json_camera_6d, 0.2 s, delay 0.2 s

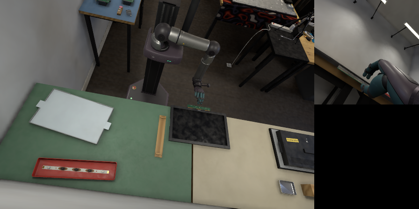R 336 -15 1276, -17 98 -4, 10 -2 -100, 21, tips 15 29 124, 23 64 125, 6 65 125, -10 40 66, -21 39 60. Base. Camera 1922, 16 -46 -87
{"arm": {"position": [0.336, -0.015, 1.276], "rotation": [0.980, 0.176, 0.091, 0.097, -0.024, -0.995], "gripper": 0.021, "thumb": [0.015, 0.029, 0.124], "index": [0.023, 0.064, 0.125], "middle": [0.006, 0.065, 0.125], "ring": [-0.010, 0.040, 0.066], "little": [-0.021, 0.039, 0.060]}, "base": [0.000, 0.000, 0.000]}

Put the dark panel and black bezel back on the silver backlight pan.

{"arm": {"position": [0.330, 0.023, 1.275], "rotation": [0.981, 0.168, 0.095, 0.112, -0.094, -0.989], "gripper": 0.021, "thumb": [0.015, 0.029, 0.124], "index": [0.024, 0.065, 0.125], "middle": [0.006, 0.065, 0.125], "ring": [-0.010, 0.040, 0.066], "little": [-0.021, 0.039, 0.059]}, "base": [0.000, 0.000, 0.000]}
